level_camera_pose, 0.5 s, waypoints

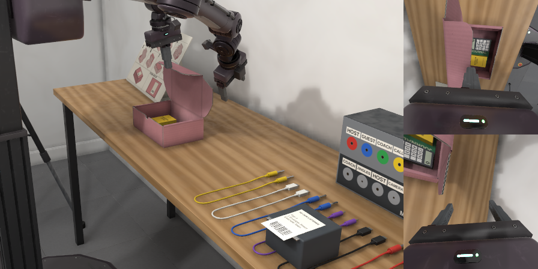R 105 453 1556, 14 81 57, 59 -54 61, 86. L -107 404 1648, 15 99 9, -84 17 -51, 0. Base. Camera 1446, 0 37 93, 100 -1 0
R526613639514581557559446561086 L473601662515599509416517449000 B500500500

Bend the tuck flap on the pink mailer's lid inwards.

R526613639514581558559446561086 L474613662515598509416517448000 B501500500
